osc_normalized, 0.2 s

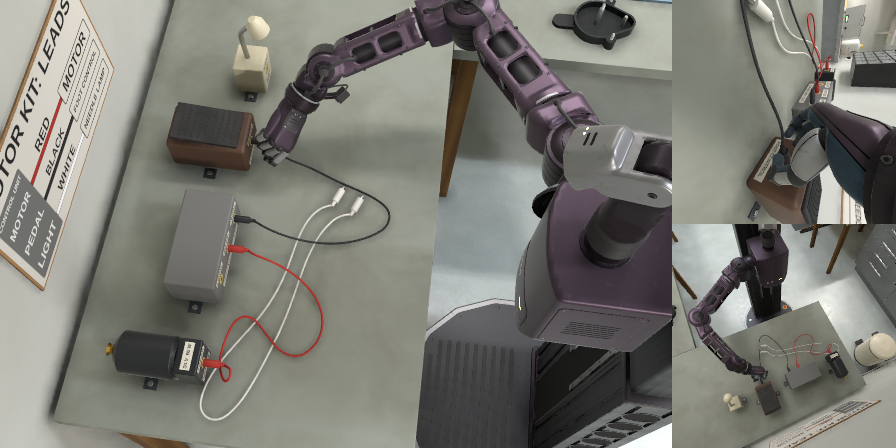R 578 -276 859, 66 -6 -75, -2 100 -9, 15, tips 14 20 92, 14 59 91, 5 37 61, -8 34 54, -18 34 48. Base. Camera 312 412 2079, 8 -41 -91, -99 -15 -3

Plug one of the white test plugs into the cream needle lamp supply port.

[-0.002, -0.002, 0.001, 0.000, 0.000, 0.000, 0.64, 0.003, 0.007, -0.005, -0.001, -0.009, 0.001, 0.000, 0.000, 0.000, 0.000, -0.002, 0.006, -0.001, -0.003, 0.007, 0.000, 0.000, 0.000]
